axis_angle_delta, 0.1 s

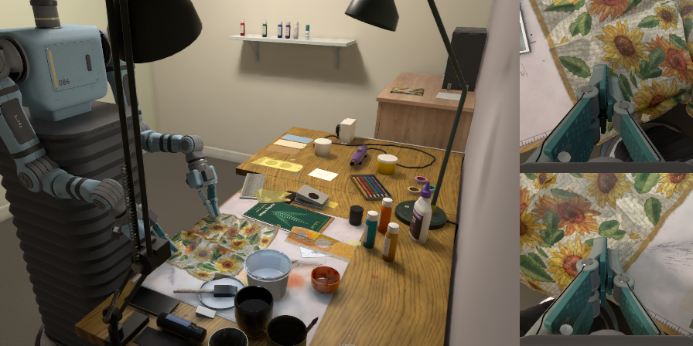R 439 -87 25, 43 37 -82, 46 -87 -15, 0. L 436 141 26, 48 -26 -84, -34 -94 10, 0. Camera 1060 -776 670, -41 81 -42, 89 45 1

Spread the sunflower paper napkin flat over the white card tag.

right position: 0.1 -0.6 -0.3; rotation: -0.84 -0.16 -0.52 2.1
left position: 0.0 0.5 -0.3; rotation: 0.40 0.91 -0.05 0.3
